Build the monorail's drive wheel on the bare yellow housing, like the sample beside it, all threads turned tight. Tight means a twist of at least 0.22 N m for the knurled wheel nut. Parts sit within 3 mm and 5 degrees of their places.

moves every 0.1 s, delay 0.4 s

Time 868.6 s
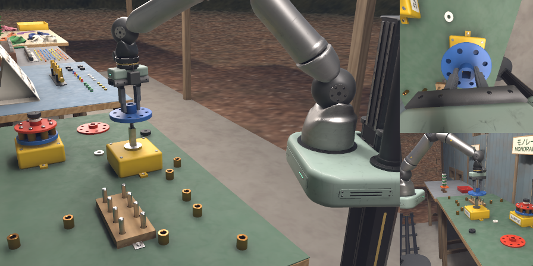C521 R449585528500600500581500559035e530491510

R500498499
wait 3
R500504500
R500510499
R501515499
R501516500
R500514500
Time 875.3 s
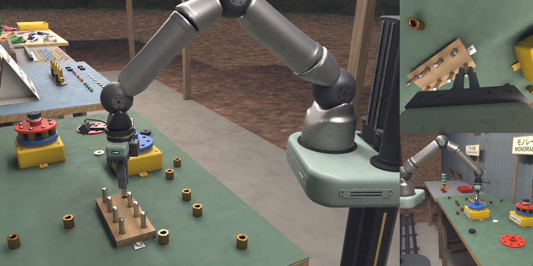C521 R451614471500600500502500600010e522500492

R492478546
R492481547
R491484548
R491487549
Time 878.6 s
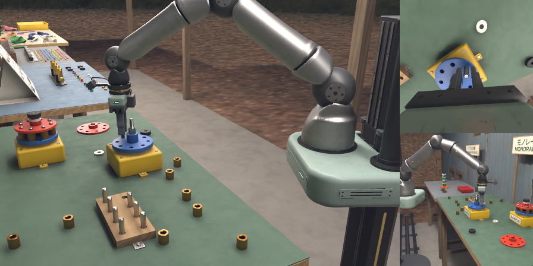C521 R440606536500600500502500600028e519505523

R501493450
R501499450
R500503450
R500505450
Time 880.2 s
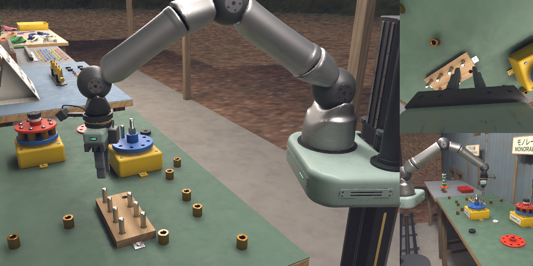C521 R440609465500600501502499600028e517507489

hold
R500515501
R500528501
R500524501500499500500
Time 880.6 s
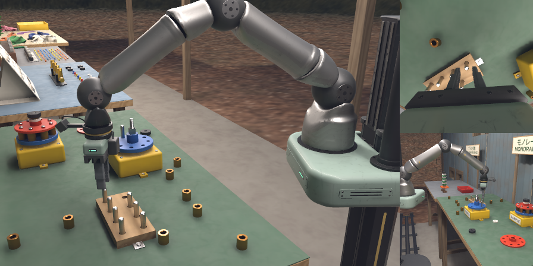C521 R440614464500600500502500600028e515510487

R500509500
hold
hold
R500500500500500500471
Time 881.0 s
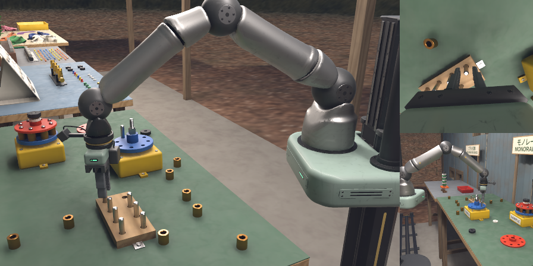C521 R440622464500600500502500600028e513514487

hold
hold
hold
R500497500
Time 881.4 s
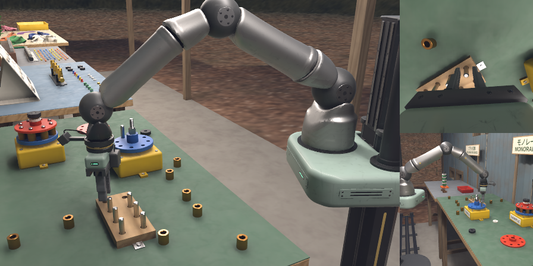C521 R440622464500600500501500600027e513514486

R500482501
R501466505
R502457516
R503456528
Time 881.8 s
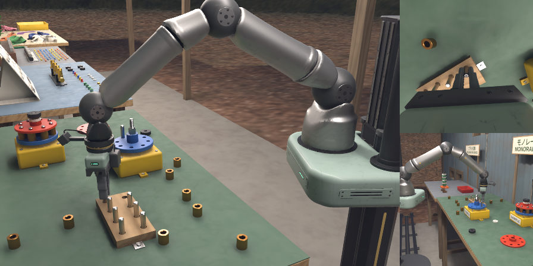C521 R440622464500600500501500600010e513514487

R504458537
R504462541
R504467544
R504470547
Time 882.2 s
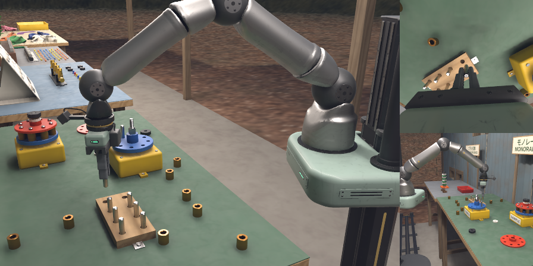C521 R441605471500600500501500600010e518504491

R505473549
R505476550
R506481552
R505484553
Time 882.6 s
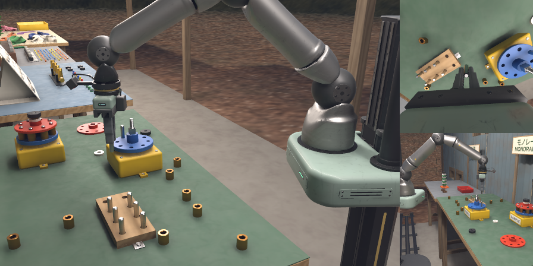C521 R443590490500600500501500600010e525495501

R505490554
R505497555
R505511552
R504524546
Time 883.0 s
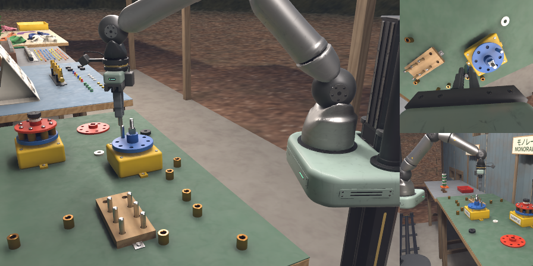C521 R445582510500600500501500600010e529491508

R503537533
R502543519
R501534507
R500520502
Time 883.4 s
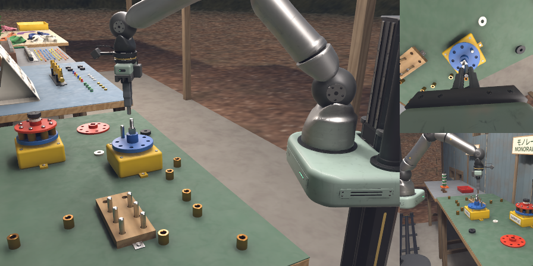C521 R447583533500600500501500600010e531491518

R500508500
R500502499
hold
hold
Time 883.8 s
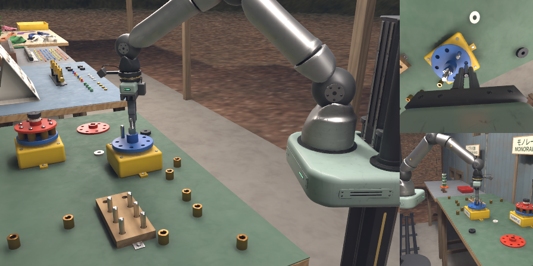C521 R448599540500600500501500600010e526497523

R499505500
R499510500
R499511500
R500509499
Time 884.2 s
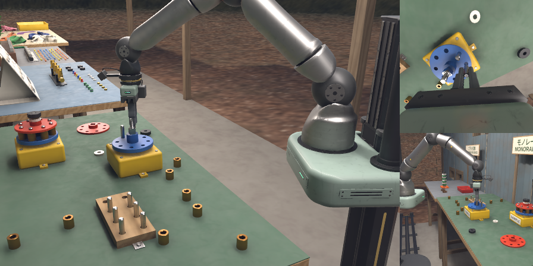C521 R448600540500600500501500600010e525497523

R501508499
R500508500
R500505500
R500502500
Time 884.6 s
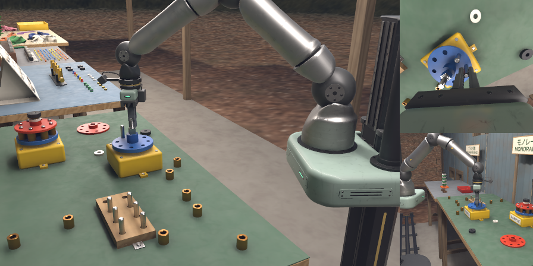C521 R448604540500600500501500600010e524499523

hold
hold
hold
hold
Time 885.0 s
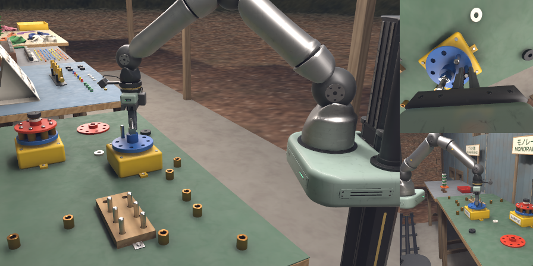C521 R448606540500600500501500600010e523500523

hold
hold
R500500500
hold
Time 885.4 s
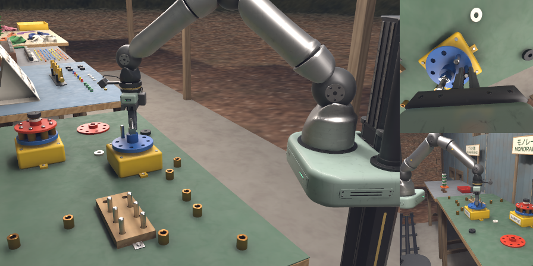C521 R448606540500600500501500600010e523500523

hold
hold
hold
R500500500500500500511
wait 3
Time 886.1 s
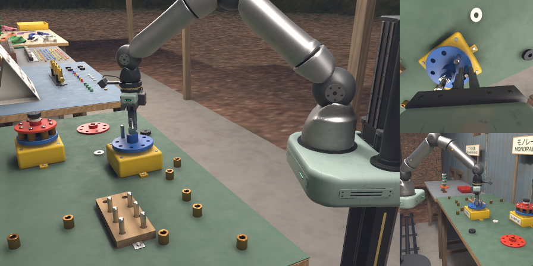C521 R448606540500600500501500600010e523499523

R500492500500500500507
R500477500
R500463497
R501454492
R502454481
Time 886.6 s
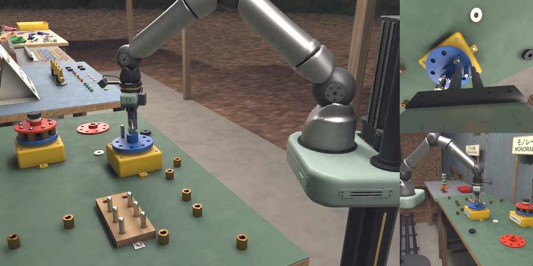C521 R448605540500600500501500600028e524499523

R504460470
R505471459
R505484452
R506496448
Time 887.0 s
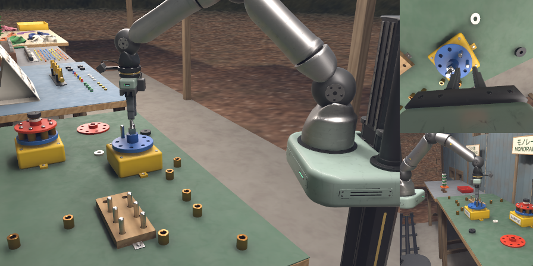C521 R448591538500600500501500600028e528494521

R506504448500499500500
R506510448
R505515449
R505519450
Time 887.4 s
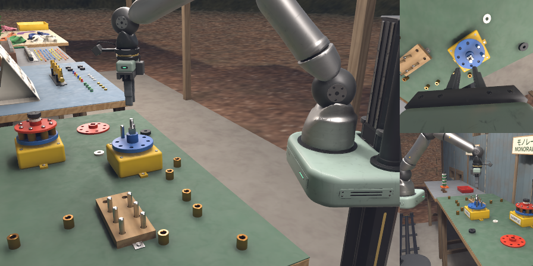C521 R450578519500600500501500600028e535487511

R506522451
R506524452
R505526454
R505528455499499500500
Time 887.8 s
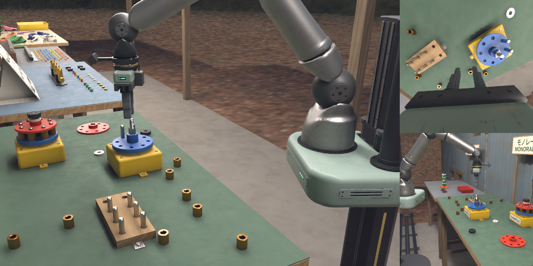C521 R452582499500600501501499600028e535486505

R505530457
R504534462
R503537468
R502533478
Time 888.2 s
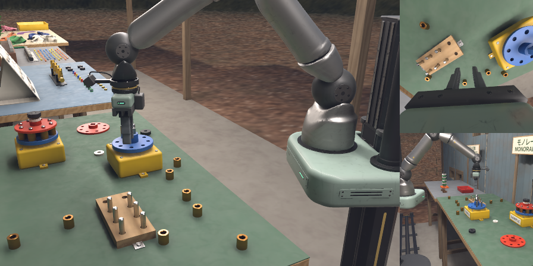C521 R455594475500600500500500600028e531491494

R501523490
R500512498
R500505501
hold
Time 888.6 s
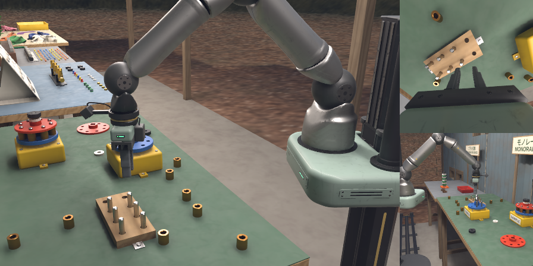C521 R457609459500600500500500600028e525498485

hold
hold
R501515500
R501528501
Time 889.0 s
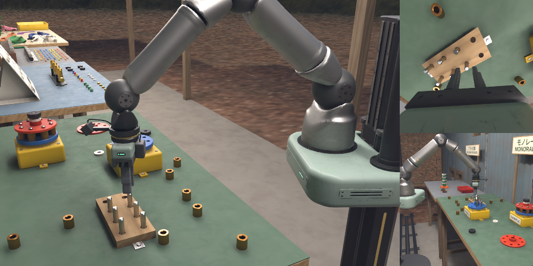C521 R457614458500600500500500600028e524500485

R500523501
R500509500
hold
hold
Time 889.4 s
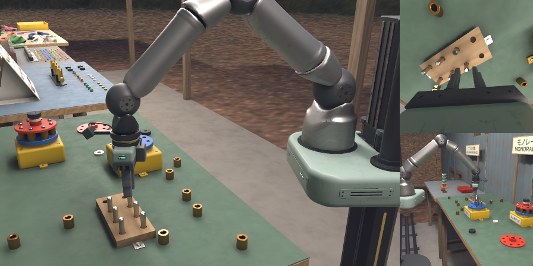C521 R457618458500600500500500600028e523501485

R500500500500500500471
hold
hold
hold
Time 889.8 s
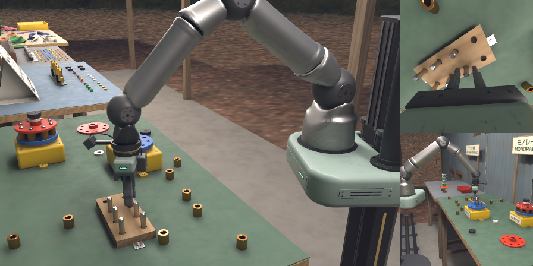C521 R457622458500600500500500600028e520504484

R500497500
R499484502
R498471505
R495465517
R492466529
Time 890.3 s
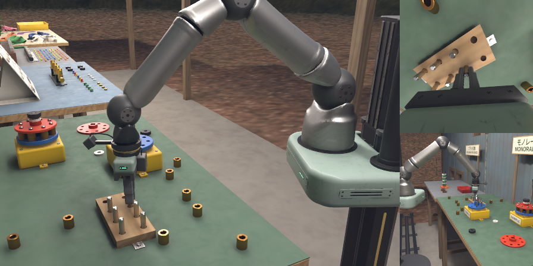C521 R457622458500600500500500600010e521504484

R489471539
R487477543
R486482545
R486484546
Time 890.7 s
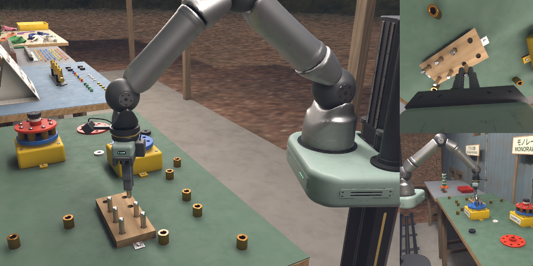C521 R456610463500600500500500600010e525497489

R486487546
R486489547
R486491548
R486492548
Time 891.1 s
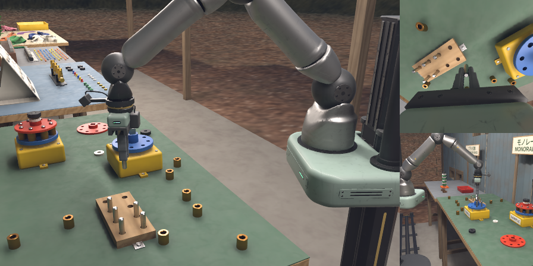C521 R451601480500600500500500600010e526495497

R486495548
R486497547
R486503545
R488509539
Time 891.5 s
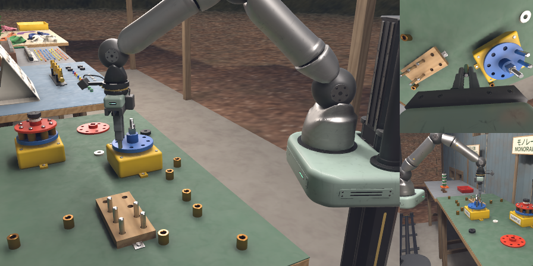C521 R444596503500600500500500600010e524496508

R493512523
R498512507
R500507499
R500503500
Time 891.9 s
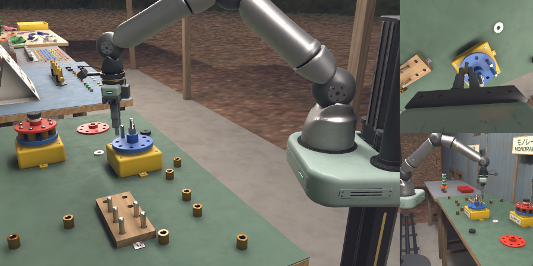C521 R439595521500600499500501600010e521500515

hold
hold
R500506499
R501511499
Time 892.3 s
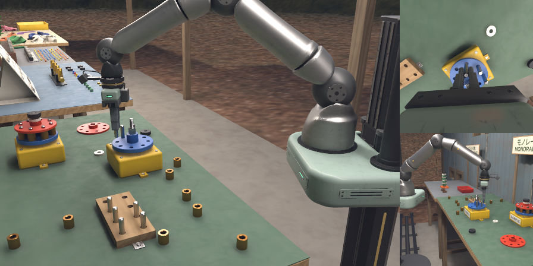C521 R437600527500600500500500600010e519503518

R501511500
R500508500
R500508500
R500508500
